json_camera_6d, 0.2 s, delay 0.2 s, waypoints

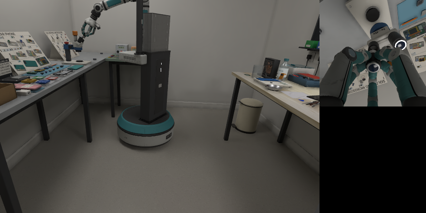R -670 -656 1704, -56 76 32, -82 -45 -36, 24, tips 0 -18 146, 19 -6 146, 12 17 147, -12 17 146, -18 -6 146. Base. Camera 1097, 5 -92 -38
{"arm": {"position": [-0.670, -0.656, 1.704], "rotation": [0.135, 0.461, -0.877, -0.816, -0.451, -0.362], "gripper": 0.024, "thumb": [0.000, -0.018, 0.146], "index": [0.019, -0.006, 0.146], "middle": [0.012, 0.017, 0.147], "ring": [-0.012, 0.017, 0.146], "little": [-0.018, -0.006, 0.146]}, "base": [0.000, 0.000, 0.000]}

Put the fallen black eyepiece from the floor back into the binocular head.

{"arm": {"position": [-0.671, -0.654, 1.701], "rotation": [0.140, 0.461, -0.876, -0.813, -0.451, -0.368], "gripper": 0.010, "thumb": [0.000, 0.001, 0.135], "index": [-0.007, 0.002, 0.129], "middle": [-0.004, -0.006, 0.130], "ring": [0.005, -0.004, 0.129], "little": [0.006, 0.002, 0.131]}, "base": [0.000, 0.000, 0.001]}
